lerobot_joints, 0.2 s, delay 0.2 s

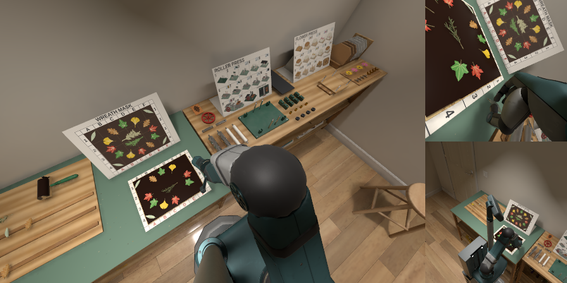R joints -87 39 124 -21 -26, 84 494 42, 27 5 -96, -31 95 -3, 2, tips 18 33 107, 18 57 109, 7 44 71. Torso joints 653. Base. Head 58 60. Camera -24 230 788, 26 42 -87, 85 -53 0
{"j1.pos": -87.5, "j2.pos": 38.7, "j3.pos": 124.4, "j4.pos": -21.0, "j5.pos": -26.1, "grip.pos": 2, "thumb_x.pos": 17.7, "thumb_y.pos": 33.2, "thumb_z.pos": 106.7, "index_x.pos": 18.4, "index_y.pos": 56.8, "index_z.pos": 108.6, "middle_x.pos": 6.6, "middle_y.pos": 43.6, "middle_z.pos": 71.3, "t1.pos": 653.3, "forward.pos": 0.0, "left.pos": 0.0, "turn_left.pos": 0.0, "pan.pos": 58.0, "tilt.pos": 60.0}

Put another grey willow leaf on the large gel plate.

{"j1.pos": -96.2, "j2.pos": 36.2, "j3.pos": 135.8, "j4.pos": -29.5, "j5.pos": -35.5, "grip.pos": 0, "thumb_x.pos": 17.6, "thumb_y.pos": 34.7, "thumb_z.pos": 105.9, "index_x.pos": 18.7, "index_y.pos": 54.5, "index_z.pos": 107.5, "middle_x.pos": 6.5, "middle_y.pos": 43.6, "middle_z.pos": 71.2, "t1.pos": 653.2, "forward.pos": 0.1, "left.pos": 0.0, "turn_left.pos": 0.0, "pan.pos": 57.9, "tilt.pos": 60.0}
